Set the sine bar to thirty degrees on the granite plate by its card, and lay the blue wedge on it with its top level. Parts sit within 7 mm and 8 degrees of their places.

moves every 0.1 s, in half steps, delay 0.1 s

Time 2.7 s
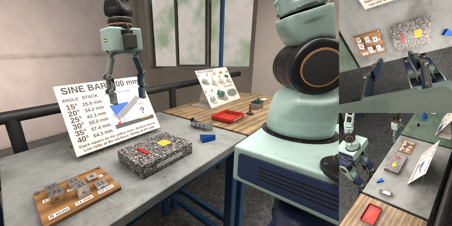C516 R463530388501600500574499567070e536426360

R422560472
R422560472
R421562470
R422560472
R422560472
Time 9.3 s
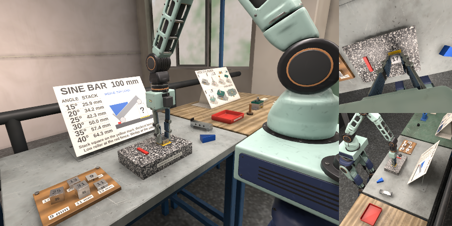C516 R490576422501600500575500566031e527436384

hold
R500506500
hold
R500482500
R500448500499500498500
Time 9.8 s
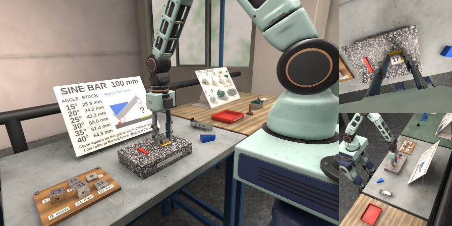C516 R490576422500600500575500566048e527435383

R485432489499488498500
R457444469500470500500
R431470453500456500500
R419494444500448500500
R415508442500444500500
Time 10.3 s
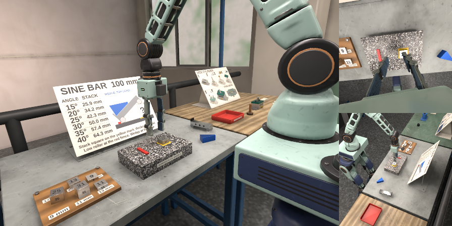C516 R479564414500600500556500583048e529432377

R414512443500444500500
R415512442500444500500
R415512442498444501500
R417512444498444501500
R415512445501444502500
